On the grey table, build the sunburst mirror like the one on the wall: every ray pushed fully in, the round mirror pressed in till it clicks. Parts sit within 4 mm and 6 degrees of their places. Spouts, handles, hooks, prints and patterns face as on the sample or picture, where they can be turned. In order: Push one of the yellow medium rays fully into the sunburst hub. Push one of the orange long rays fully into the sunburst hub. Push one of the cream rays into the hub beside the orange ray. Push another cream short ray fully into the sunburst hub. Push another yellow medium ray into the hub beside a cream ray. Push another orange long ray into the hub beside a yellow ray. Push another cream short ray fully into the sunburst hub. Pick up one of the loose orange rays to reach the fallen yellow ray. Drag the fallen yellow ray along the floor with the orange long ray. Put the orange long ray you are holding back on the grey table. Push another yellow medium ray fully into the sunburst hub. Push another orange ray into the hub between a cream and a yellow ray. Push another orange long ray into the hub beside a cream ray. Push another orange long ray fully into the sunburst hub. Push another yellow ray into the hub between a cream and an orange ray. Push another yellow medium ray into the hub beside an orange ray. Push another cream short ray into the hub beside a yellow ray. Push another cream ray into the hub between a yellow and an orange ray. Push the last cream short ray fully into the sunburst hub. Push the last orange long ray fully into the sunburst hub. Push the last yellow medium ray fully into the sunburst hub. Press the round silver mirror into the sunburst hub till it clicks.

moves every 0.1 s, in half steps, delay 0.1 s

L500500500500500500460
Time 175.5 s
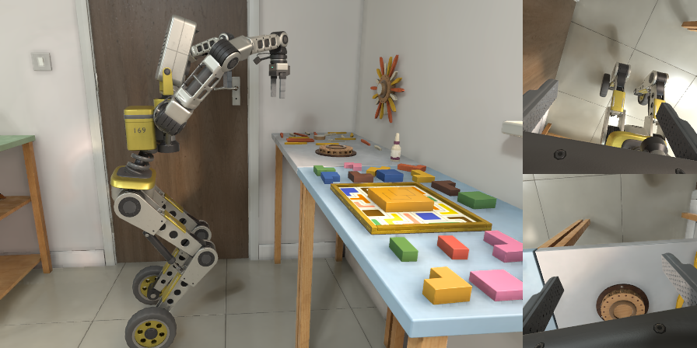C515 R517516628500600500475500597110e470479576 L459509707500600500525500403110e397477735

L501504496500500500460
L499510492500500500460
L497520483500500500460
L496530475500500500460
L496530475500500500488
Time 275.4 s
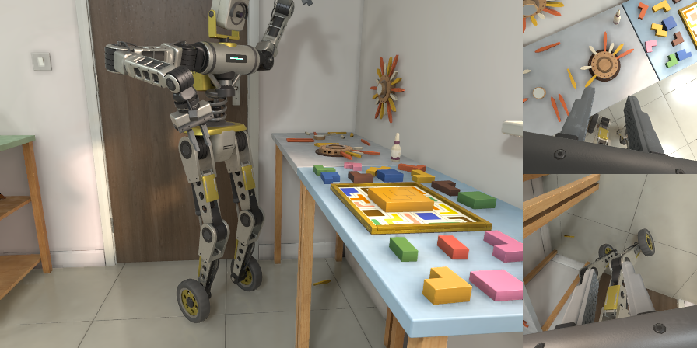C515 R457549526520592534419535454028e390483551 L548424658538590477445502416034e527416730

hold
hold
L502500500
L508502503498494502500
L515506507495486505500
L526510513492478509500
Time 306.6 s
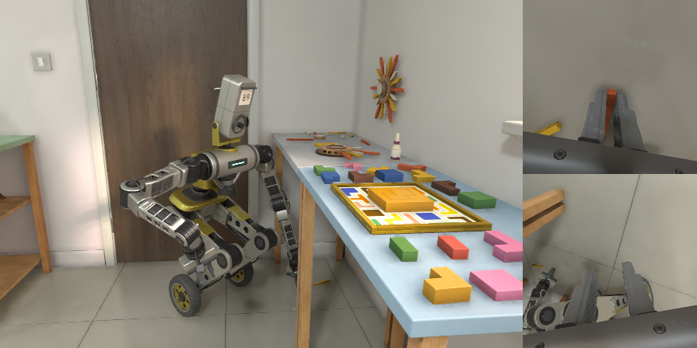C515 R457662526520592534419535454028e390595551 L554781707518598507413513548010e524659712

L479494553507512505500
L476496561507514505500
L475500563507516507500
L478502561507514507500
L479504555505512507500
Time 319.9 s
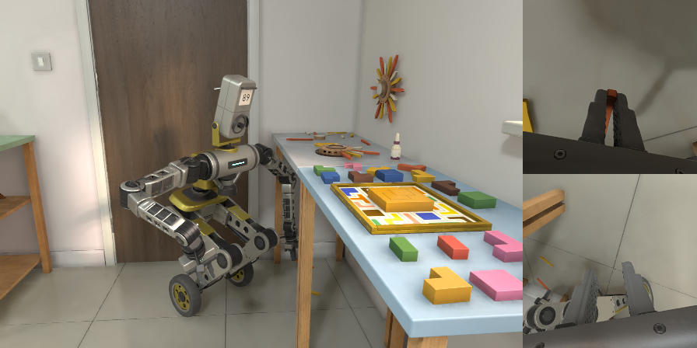C515 R457662526520592534419535454028e390595551 L548758742516599505544488589009e535633749

L390530540511484496500e423532509
L378522552513482492500e411526509
L373510558514480490500e403518512
L376496562514480488500e400508514
L390486561514482488500e409500511
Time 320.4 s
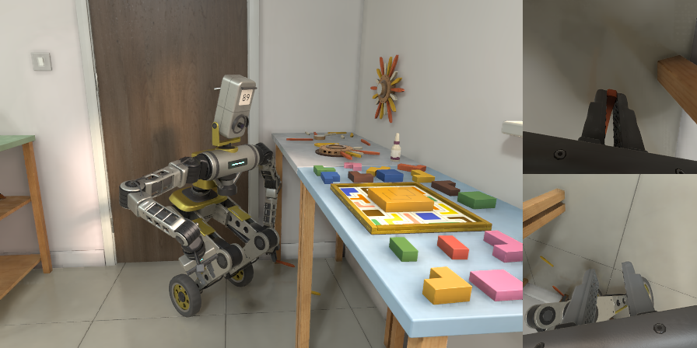C515 R457662526520592534419535454028e390595551 L518765754520596518530477593009e513640752

L410482552512486490500e426494508
L437486538507490493500e449494504
L466492521
L491496507502498498500
L500500500
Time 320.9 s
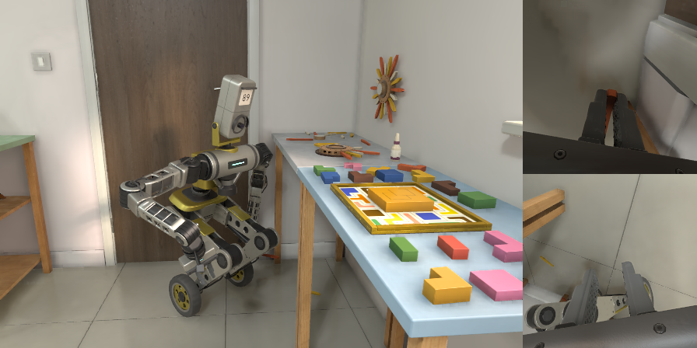C515 R457662526520592534419535454028e390595551 L497761766525593528517467593009e495639754

hold
L500500500
hold
R500496500 L500494500
R500488500e500488500 L500488500e500488500
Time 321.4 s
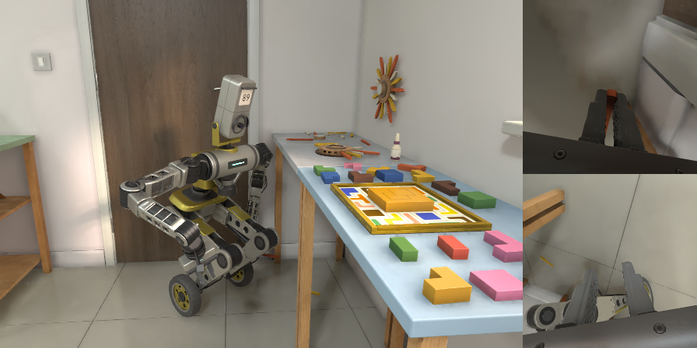C515 R457662526520592534419535454028e390595551 L497761766525592529516466593009e495639754

R500480500e500478500 L500482500e498480498
R500476500e500472500 L500478500e498476498
R500472500e500470500 L500470500e500470500
R500464500e500464500 L500462500e500462500
R500458500e500460500 L500458500e502458500
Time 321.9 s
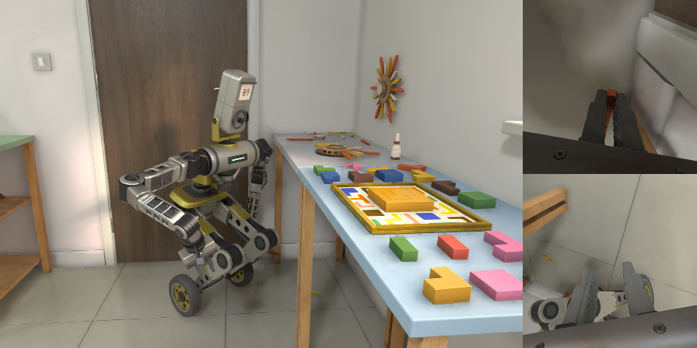C515 R457655526520592534419535454028e390589551 L497754766525592529516466593009e495634754

R500454500e500458500 L500454500e503454505
R500452500e500458500 L502450500e503450509
R500454500e500458500 L500454500e501452506
R500458500e500460500 L500460500e500460502
R500464500e500464500 L500466500e500464498
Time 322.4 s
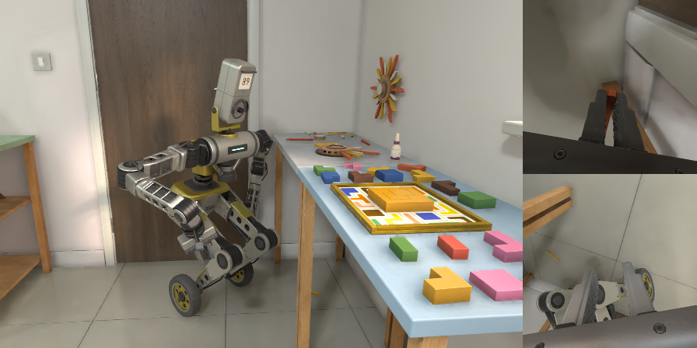C515 R457642526520592534419535454028e390578551 L497742766525592529516466593009e496621755

R500464500e500464500 L500464500e500462498
R500462500e500462500 L500460498e500460500
R500462500e500460500 L500462500e500460500
R500464500e500462500 L500464500e500464498
R500460500e500462500 L498462498e500460500
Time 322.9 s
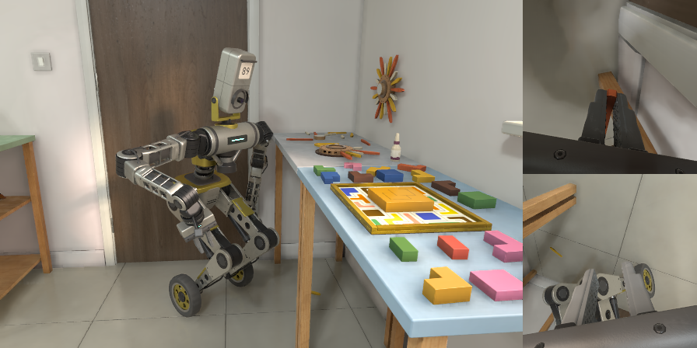C515 R457632526520592534419535454028e390568551 L497732766525592529516466593009e496611755

R500460500e500462500 L500460500e500460500
R500462500e500460500 L502462502e500460500
R500464500e500462500 L500462500e500462500
R500462500e500462500 L500462498e500462500
R500462500e500462500 L500462500e500460500
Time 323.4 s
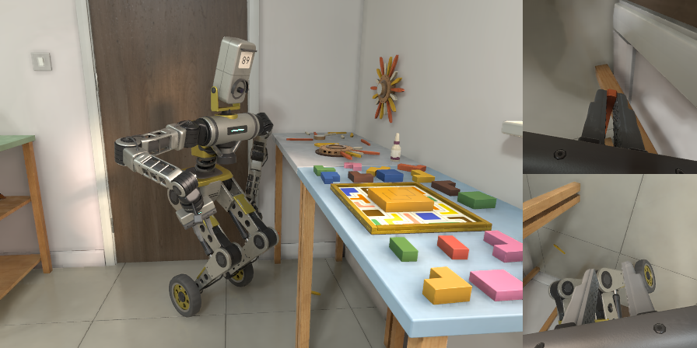C515 R457623526520592534419535454028e390557551 L497722766525592529516466593009e496600755

R500460500e500462500 L500462500e500460500
R500460500e500462500 L500460500e500460500
R500462500e500460500 L500460500e500460500
R500462500e500460500 L500462500e500460500
R500464500e500462500 L500466500e498464498
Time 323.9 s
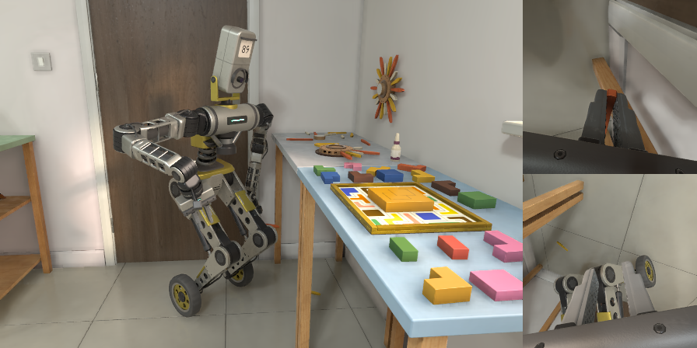C515 R457611526520592534419535454028e390547551 L497710766525592529516466593009e496590755

R500464500e500462500 L500464500e498464498
R500462500e500462500 L500462500e500460498
R500458500e500460500 L500458500e502458502
R500462500e500460500 L500462500e500462500
R500460500e500462500 L500460500e500460502
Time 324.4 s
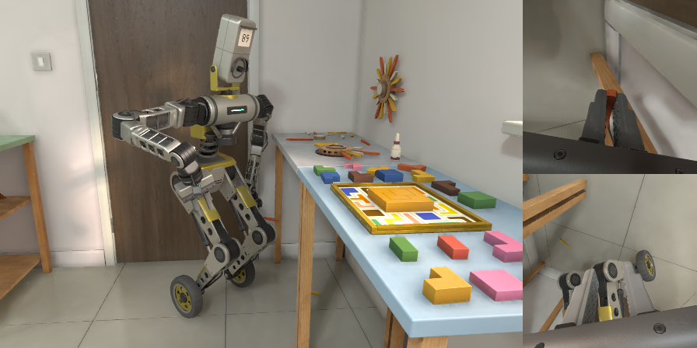C515 R457600526520592534419535454028e390536551 L497700766525592529516466593009e496579755

R500460500e500462500 L500460500e500460500
R500462500e500460500 L500462502e500460498
R500462500e500460500 L500462500e500460498
R500460500e500460500 L500460498e500458500
R500458500e500458500 L500458500e500458502
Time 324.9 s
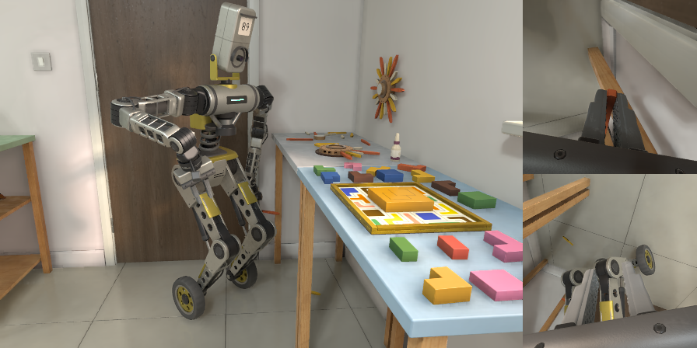C515 R457589526520592534419535454028e390525551 L497689766525592529516466593009e496568755

R500462500e500460500 L500462500e500460500
R500464500e500462500 L500464500e500462498
R500462500e500462500 L500462500e500460500
R500460500e500462500 L500462500e500460500
R500462500e500462500 L500462500e500460500
